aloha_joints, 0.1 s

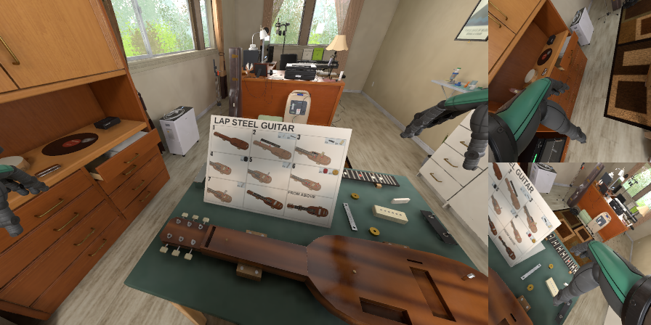R joints 13 81 28 114 89 -88 11, 438 -395 1110, 0 1 -100, 98 18 0, 96, tips 15 -12 123, 21 106 124, 4 106 125, -13 107 122, -28 104 102. L joints 113 115 -90 135 68 -78 48, 365 452 1008, 1 -1 -100, -88 -47 0, 96, tips 15 12 123, 21 -106 124, 4 -106 125, -13 -107 122, -28 -104 102. Torso joints 229. Base. Head 0 30. Camera 153 0 1291, 79 0 -62, 0 -100 0
[1.973, 2.016, -1.569, 2.353, 1.187, -1.366, 0.832, 1.00, 0.015, 0.012, 0.123, 0.021, -0.106, 0.124, 0.004, -0.106, 0.125, -0.013, -0.107, 0.122, -0.028, -0.104, 0.102, 0.234, 1.421, 0.496, 1.983, 1.545, -1.534, 0.195, 1.00, 0.015, -0.012, 0.123, 0.021, 0.106, 0.124, 0.004, 0.106, 0.125, -0.013, 0.107, 0.122, -0.028, 0.104, 0.102, 0.229, 0.000, 0.000, 0.000, 0.000, 0.524]

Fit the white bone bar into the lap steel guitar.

[1.974, 2.016, -1.567, 2.353, 1.189, -1.368, 0.831, 1.00, 0.015, 0.012, 0.123, 0.021, -0.106, 0.124, 0.004, -0.106, 0.125, -0.013, -0.107, 0.122, -0.028, -0.104, 0.102, 0.382, 1.445, 0.304, 1.961, 1.547, -1.484, 0.169, 1.00, 0.015, -0.012, 0.123, 0.021, 0.106, 0.124, 0.004, 0.106, 0.125, -0.013, 0.107, 0.122, -0.028, 0.104, 0.102, 0.228, 0.000, 0.000, 0.000, -0.001, 0.524]
